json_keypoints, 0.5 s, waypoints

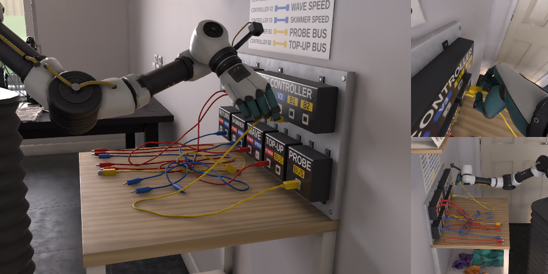R 444 -669 184, 39 -29 -87, -50 -86 6, 3, tips 16 33 106, 18 59 109, 6 45 63, -10 43 56, -22 42 51. Base. Camera -252 -1156 373, 69 68 -26, 70 -71 1
{"arm": {"points": [396.6, -634.1, 288.3, 449.7, -658.6, 182.9, 437.9, -678.7, 184.2], "thumb": [15.8, 33.3, 106.3], "index": [18.1, 58.6, 108.7], "middle": [6.4, 44.7, 62.9], "ring": [-9.9, 43.1, 56.2], "little": [-21.9, 41.9, 51.1]}, "base": [0.0, 0.0, 0.000]}

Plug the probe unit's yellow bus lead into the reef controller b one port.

{"arm": {"points": [404.7, -640.3, 297.4, 459.3, -662.2, 192.4, 448.4, -678.9, 192.1], "thumb": [19.9, 51.5, 95.5], "index": [22.7, 39.4, 95.7], "middle": [6.4, 44.7, 62.8], "ring": [-10.1, 42.5, 55.7], "little": [-21.5, 42.0, 51.2]}}
